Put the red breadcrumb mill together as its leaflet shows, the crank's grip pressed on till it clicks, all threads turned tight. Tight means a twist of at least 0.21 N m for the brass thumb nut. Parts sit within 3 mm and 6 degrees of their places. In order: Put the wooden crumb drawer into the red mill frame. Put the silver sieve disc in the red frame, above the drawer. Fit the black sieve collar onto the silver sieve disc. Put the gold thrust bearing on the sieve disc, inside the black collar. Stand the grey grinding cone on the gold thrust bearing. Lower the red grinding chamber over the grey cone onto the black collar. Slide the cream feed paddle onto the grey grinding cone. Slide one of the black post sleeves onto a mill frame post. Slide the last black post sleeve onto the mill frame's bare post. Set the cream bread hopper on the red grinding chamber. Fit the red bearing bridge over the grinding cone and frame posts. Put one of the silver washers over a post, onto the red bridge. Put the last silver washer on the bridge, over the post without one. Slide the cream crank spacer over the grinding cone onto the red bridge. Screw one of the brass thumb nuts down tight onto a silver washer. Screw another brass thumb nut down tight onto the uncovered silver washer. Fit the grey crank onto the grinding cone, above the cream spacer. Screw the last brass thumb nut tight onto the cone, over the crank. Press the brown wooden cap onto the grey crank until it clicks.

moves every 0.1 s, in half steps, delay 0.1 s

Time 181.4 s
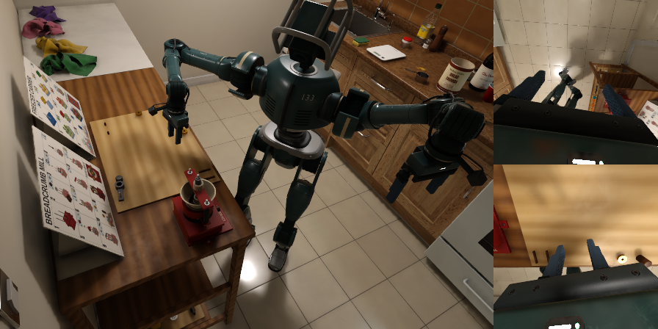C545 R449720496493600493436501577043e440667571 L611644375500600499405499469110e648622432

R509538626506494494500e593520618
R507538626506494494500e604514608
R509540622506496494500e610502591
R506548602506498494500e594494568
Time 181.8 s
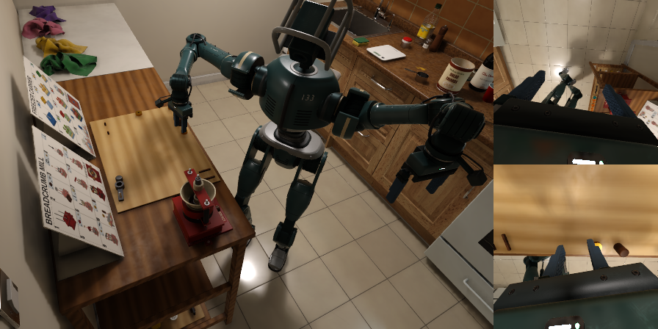C545 R451728523498600497433501574043e460670596 L611644375500600499405499469110e648622432

R506554578504498496500e570494540
R502548542
R500536514502498500500
R498520502
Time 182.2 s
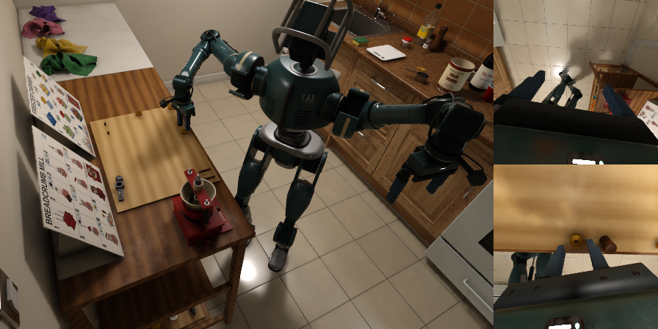C545 R452738536500600499432501574043e475669607 L611644375500600499405499469110e648622432

hold
hold
hold
hold
R502514500500502500500
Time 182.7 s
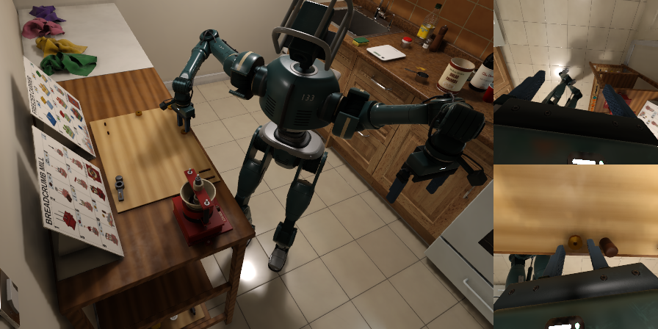C545 R451740536500600500432500573043e474669606 L611644375500600499405499469110e648622432

R502526500
R502528500
R500524500
R500516500
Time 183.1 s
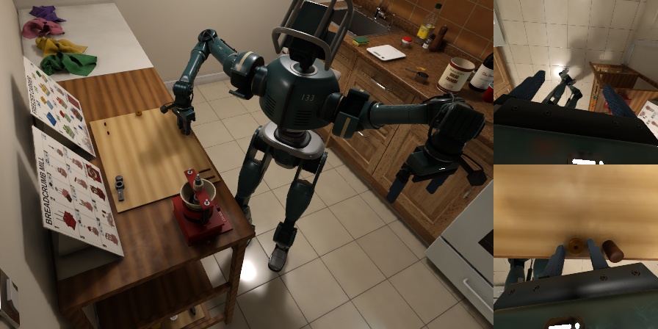C545 R452745536500600500433500574043e473669606 L611644375500600499405499469110e648622432

hold
hold
R500498500500500500460
R500498500500500500460
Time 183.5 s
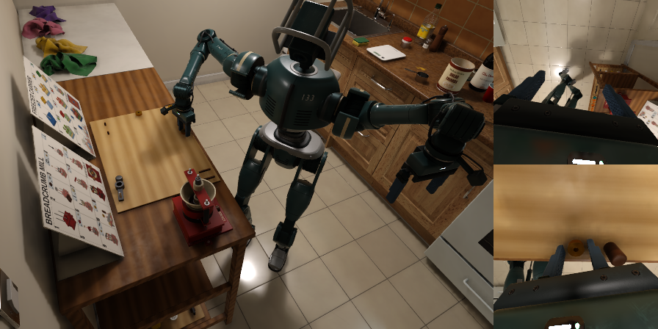C545 R452746536500600500433500574043e472669605 L611644375500600499405499469110e648622432

R500500500500500500461
hold
hold
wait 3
R500486500e508508504
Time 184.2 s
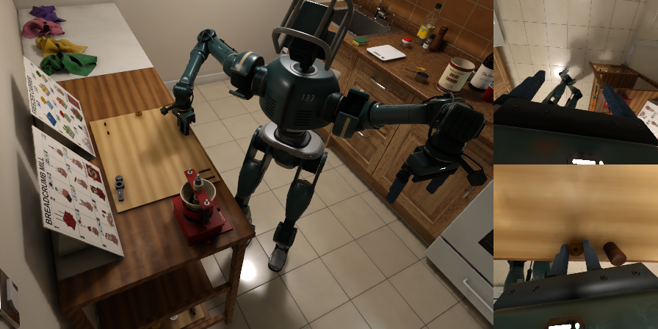C545 R452746536500600500433500574028e472669605 L611644375500600499405499469110e648622432

R500470496500498500500
R502450474500486500500
R502436450500468500500
R504438418500448500500
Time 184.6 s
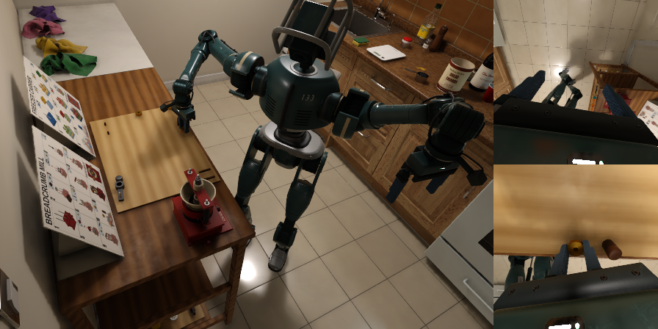C545 R452740534500600500430500571028e472669605 L611644375500600499405499469110e648622432

R508446394500432498500
R507450384500424498500
R507450384500424500500
R507450384498426500500
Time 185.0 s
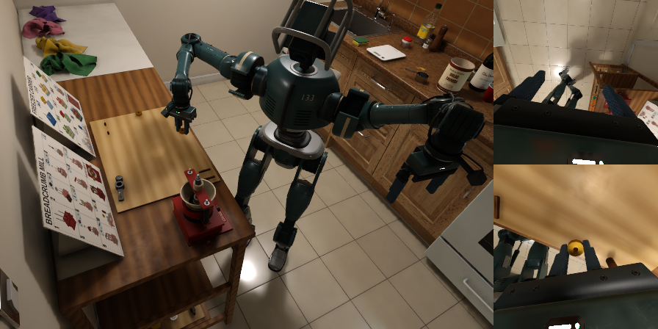C545 R453727514500600500405500531028e452669589 L611644375500600499405499469110e648622432

R507450382498426500500
R509450384498426500500
R511450388500424500500e461474376
R512448392500424500500e473468382
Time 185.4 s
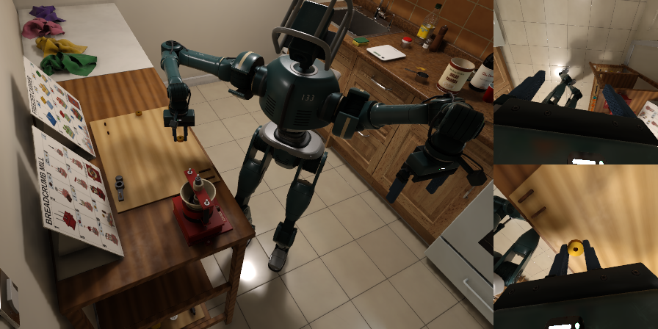C545 R455717489500600500403500476028e437666562 L611644375500600499405499469110e648622432

R514448396500424500500e485468388
R518450398498424500500e496472394
R520450402498426500500
R520450408500426500500
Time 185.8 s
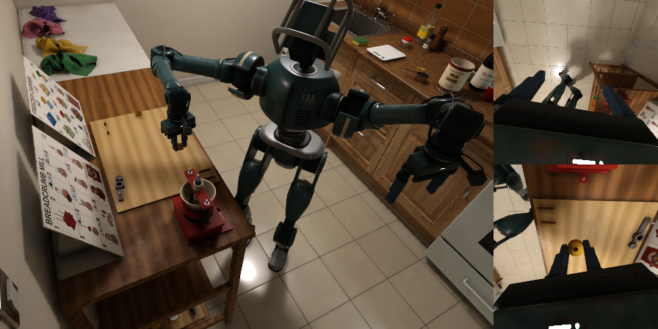C545 R459705467500600500431500427028e433659537 L611644375500600499405499469110e648622432

R522450410500424500500
R526450414498424500500
R528450418498424500500
R530450422500424500500
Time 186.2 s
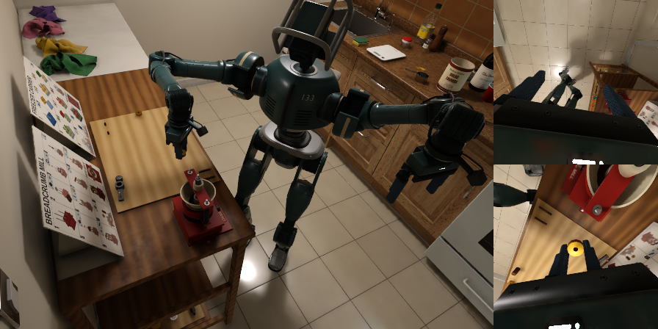C545 R464694447500600500480500402028e437654516 L611644375500600499405499469110e648622432

R532450424500424500500
R534450428498424500500e546462432
R536450432498424500500e550452442
R538448436498426500500e554460442
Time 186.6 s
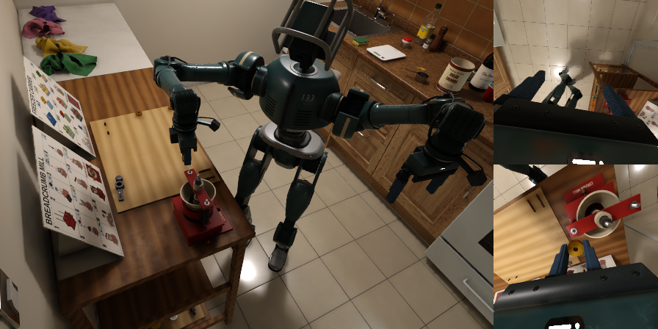C545 R471684431500600500536500407028e446648499 L611644374500600499405499469110e648622432

R540450438498424500500e560462442
R538450438500424500500e568460446
R538452438498424500500
R540464438498426500500
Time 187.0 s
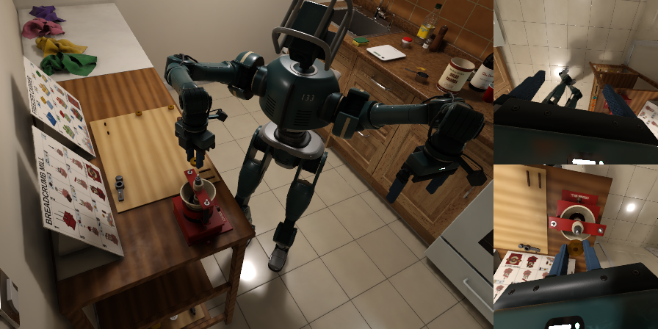C545 R479673417500600500581500441028e460639486 L611644375500600499405499469110e648622432

R538486442500428500500
R530524454500442500500
R518560468498462500500
R506574484498480500500
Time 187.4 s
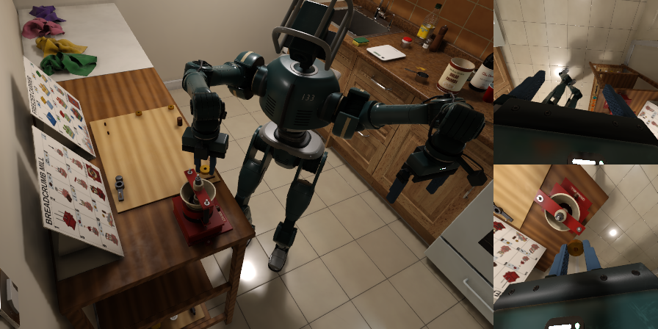C545 R487670405501600500599499487028e474639475 L611645374500600499405499469110e648622432

R502572494
R502568500500498500500
R502566500
R500554500
